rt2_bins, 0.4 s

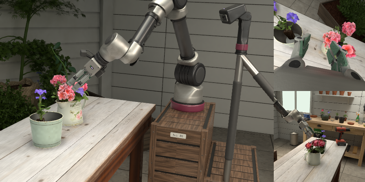R 685 391 228, 71 3 -71, 9 -99 5, 64. Camera 44 1690 563, 27 -93 -24, -96 -28 4

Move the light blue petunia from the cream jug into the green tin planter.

0 118 92 113 133 117 73 105
